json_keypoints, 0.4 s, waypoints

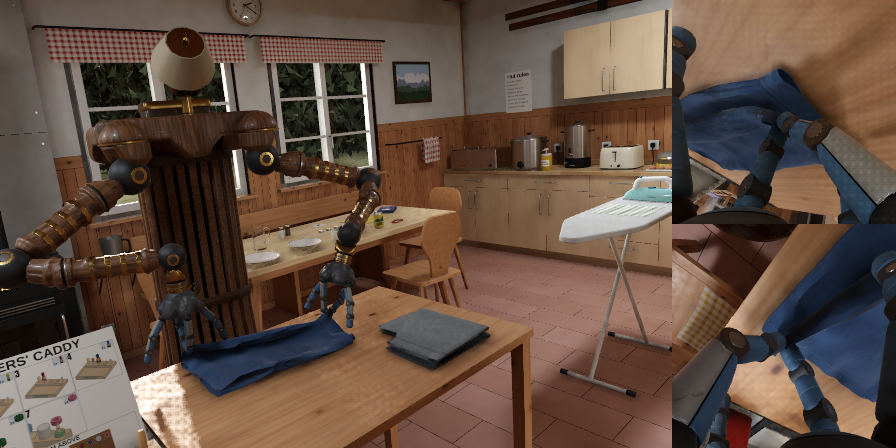R 361 -216 871, 0 0 -100, 100 0 0, 0, tips 0 -11 178, 115 0 177, 0 8 180, -116 0 177. L 453 236 862, 1 -43 -90, -9 90 -43, 0, tips 0 3 179, 116 0 177, -6 -12 184, -115 0 177. Base. Camera 1796 -564 1481, -82 53 -20, 56 82 -10
{"right": {"points": [361.0, -216.5, 990.6, 351.2, -216.4, 870.6, 371.2, -216.4, 870.6], "thumb": [0.0, -10.8, 177.7], "index": [115.4, 0.2, 176.9], "middle": [0.4, 7.8, 180.2], "ring": [-115.9, 0.0, 176.7]}, "left": {"points": [452.1, 287.9, 970.4, 452.4, 245.2, 857.8, 454.1, 227.2, 866.4], "thumb": [0.0, 3.1, 179.4], "index": [115.7, 0.3, 176.9], "middle": [-5.7, -11.9, 184.2], "ring": [-115.5, -0.2, 177.2]}, "base": [0.0, 0.0, 0.000]}

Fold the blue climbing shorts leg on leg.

{"right": {"points": [357.6, -216.6, 982.3, 347.7, -216.6, 862.3, 367.7, -216.6, 862.3], "thumb": [0.0, 19.1, 155.3], "index": [116.0, 0.2, 177.2], "middle": [0.4, -38.2, 138.2], "ring": [-116.6, 0.0, 176.0]}, "left": {"points": [450.8, 287.1, 964.7, 452.0, 245.6, 851.7, 452.6, 227.5, 860.1], "thumb": [0.0, -30.2, 153.2], "index": [115.5, 0.3, 177.0], "middle": [0.2, 45.1, 136.9], "ring": [-115.5, -0.1, 177.3]}}
